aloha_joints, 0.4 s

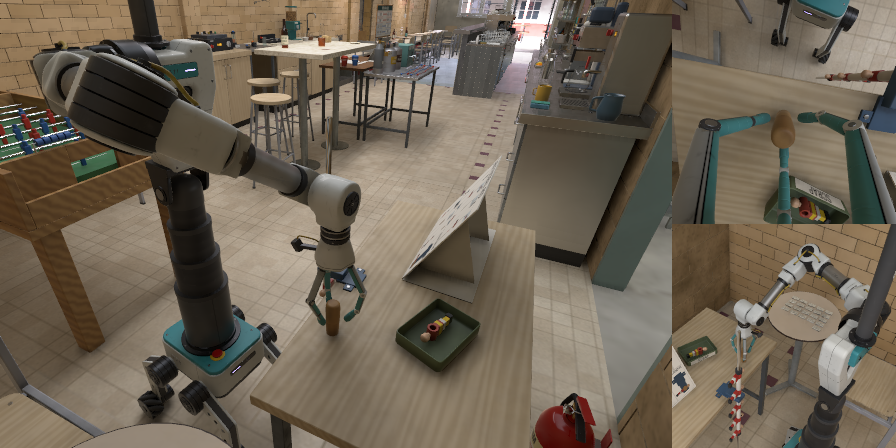R joints 99 19 -126 107 87 -56 8, 520 -20 57, 0 0 -100, 19 98 0, 49, tips 0 -31 200, 26 15 200, -27 16 200. Torso joints 374. Base. Camera 871 -548 661, -48 72 -50, 83 56 2
[1.724, 0.336, -2.203, 1.864, 1.511, -0.975, 0.134, 0.28, 0.000, -0.031, 0.200, 0.026, 0.015, 0.200, -0.027, 0.016, 0.200, 0.374, 0.000, 0.000, 0.000]

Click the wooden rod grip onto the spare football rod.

[1.698, 0.345, -2.187, 1.861, 1.482, -0.987, 0.141, 0.24, 0.000, -0.025, 0.200, 0.021, 0.012, 0.200, -0.021, 0.012, 0.200, 0.373, 0.000, 0.000, 0.000]
